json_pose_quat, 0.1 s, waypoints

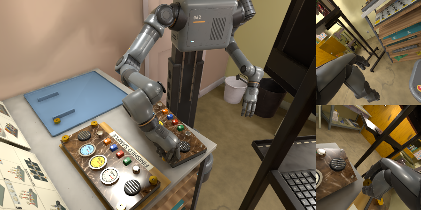R 624 -341 965, 2 -1 -100, 67 75 1, 18, tips 16 26 123, 25 61 125, 6 61 124, -13 42 57. L 252 250 782, 0 0 -100, -87 50 0, 80, tips 17 2 123, 28 -94 124, 6 -95 125, -17 -96 121. Base. Camera 1066 -492 1533, -77 20 -60, 24 97 1
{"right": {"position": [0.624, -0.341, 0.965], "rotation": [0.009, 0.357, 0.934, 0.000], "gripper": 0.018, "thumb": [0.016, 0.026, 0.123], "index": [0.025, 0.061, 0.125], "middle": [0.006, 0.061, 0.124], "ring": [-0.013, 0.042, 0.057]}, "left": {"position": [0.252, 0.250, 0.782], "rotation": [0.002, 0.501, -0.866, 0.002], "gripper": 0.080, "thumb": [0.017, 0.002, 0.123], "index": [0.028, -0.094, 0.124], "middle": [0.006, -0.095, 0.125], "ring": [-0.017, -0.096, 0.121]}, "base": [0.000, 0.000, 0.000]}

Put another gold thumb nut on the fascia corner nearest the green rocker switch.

{"right": {"position": [0.595, -0.259, 0.963], "rotation": [0.002, 0.125, 0.992, 0.002], "gripper": 0.005, "thumb": [0.018, 0.047, 0.117], "index": [0.024, 0.051, 0.121], "middle": [0.006, 0.052, 0.120], "ring": [-0.013, 0.041, 0.057]}, "left": {"position": [0.252, 0.251, 0.782], "thumb": [0.017, 0.002, 0.124], "ring": [-0.016, -0.095, 0.121]}}
